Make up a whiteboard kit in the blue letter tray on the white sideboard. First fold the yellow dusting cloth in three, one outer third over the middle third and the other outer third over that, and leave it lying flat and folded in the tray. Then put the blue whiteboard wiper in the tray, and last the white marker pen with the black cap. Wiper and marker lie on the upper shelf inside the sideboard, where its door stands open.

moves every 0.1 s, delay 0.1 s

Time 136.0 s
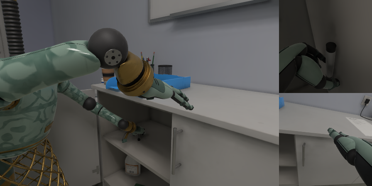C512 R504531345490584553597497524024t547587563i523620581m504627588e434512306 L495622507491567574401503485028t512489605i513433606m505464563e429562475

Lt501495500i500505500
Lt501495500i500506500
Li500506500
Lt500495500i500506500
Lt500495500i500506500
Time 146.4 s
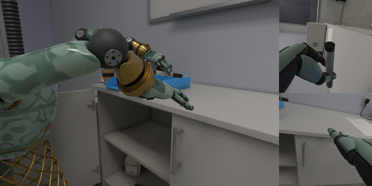C512 R504531345490584554597497524024t547587563i523620581m504627588e434512306 L526516426563576516449525582005t513475605i513451606m506462553e434479451

L498496549509483500500
L489500546508484502500
L476505539507485505500
L466511532506486508500
L465518527504488508500
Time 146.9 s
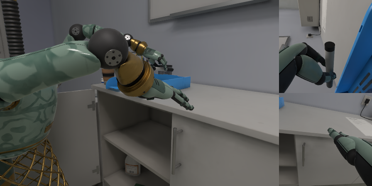C512 R504531345490584554597497524024t547587563i523620581m504627588e434512306 L520516451551574544426511566005t513475605i513451606m506462553e426473447

L470523523503490508500
L481525519502493506500
L492523515501496504500
L498515509501498502500t500488496i502512495
Lt500492498i502508497
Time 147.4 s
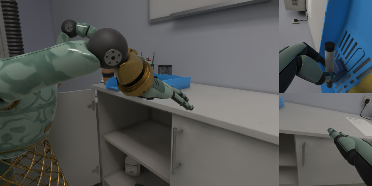C512 R504531345490584554597497524024t547587563i523620581m504627588e435512306 L509527462536577553417501556005t513475605i513451606m506462553e424472447

Lt500493498i501506498
Lm500500501
hold
Li501507498
L499505501501500500500
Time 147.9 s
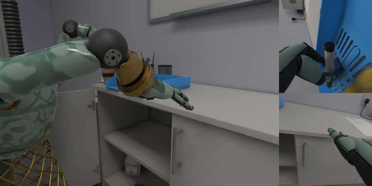C512 R504531345490584554597497524024t547587563i523620581m504627588e435512306 L509528463536576554417500556006t513475604i513451606m506462554e424472446

L500513502502500499500
L500518503502500498500
L500518503502500498500
L500516502
L499513501501500500500
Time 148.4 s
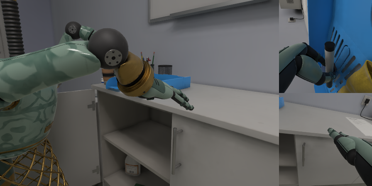C512 R504531345490584554597497524024t547587563i523620581m504627588e435512306 L509535464538574556417500556006t513475604i513451606m506462554e428474448

L498508500t500497499i500504499
L499503500t501500500i500501500
Lt500501500i500499500
Lt500503500i500497500
Lt500504500i500496500
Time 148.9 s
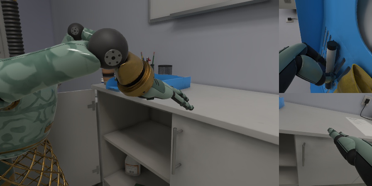C512 R504531345490584554597497524024t547587563i523620581m504627588e434512306 L510538463537573557417499556008t513477605i513449606m506462554e429475448

Lt500506500i500492500m500500502
Lt500503500m500501504
Lt499500500m500500504
Lt500499500m499501506
hold
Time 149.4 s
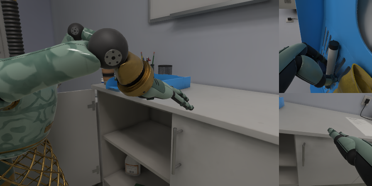C512 R504531345490584554597497524024t547587563i523620581m504627588e435512306 L510538463537573557417500556016t512481605i513441606m506463558e429475448

Lm500500502
Lm500500502
hold
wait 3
L498489501
L498477502
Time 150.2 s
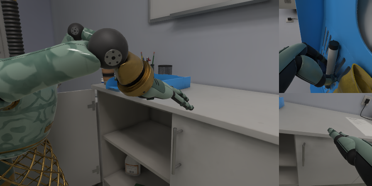C512 R504531345490584554597497524024t547587563i523620581m504627588e435512306 L509536464537574557417499556016t513480605i513441606m505464562e428474448

L495471504499500500500
L490469508498500501500
L485467513496500502500e484492502
L481465518495500503500
L478464519495500503500
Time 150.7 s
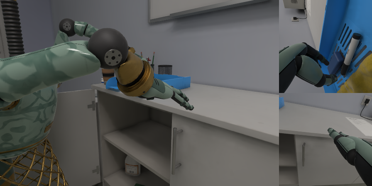C512 R504531345490584554597497524024t547587563i523620581m504627588e435512306 L504518468535577552417500556016t513480605i513441606m505464562e418469449

L478467519495500503500
L486480512e495499501
hold
hold
hold
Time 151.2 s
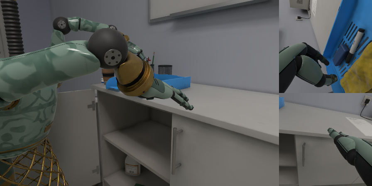C512 R504531345490584554597497524024t547587563i523620581m504627588e435512306 L498509473533581549417500556016t513480605i513441606m505464562e414468450

L499500501
hold
Lt500507500i499493499
Lt500514500i499486499
hold
hold
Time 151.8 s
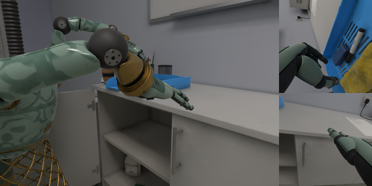C512 R504531345490584554597497524024t547587563i523620581m504627588e435512306 L498509473533581549417500556032t513491605i512429605m505464562e414468450

hold
hold
hold
hold
hold
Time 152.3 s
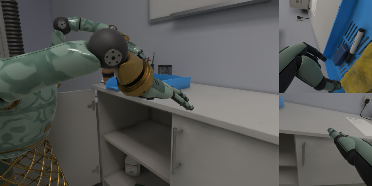C512 R504531345490584554597497524024t547587563i523620581m504627588e435512306 L498509473533581549417500556036t513494605i512427605m505464562e414468450

hold
hold
hold
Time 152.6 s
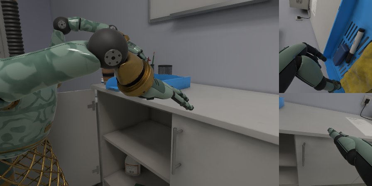C512 R504531345490584554597497524024t547587563i523620581m504627588e435512306 L498509473533581549417500556036t513494605i512427605m505464562e414468450

hold
hold
hold
hold
hold
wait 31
done
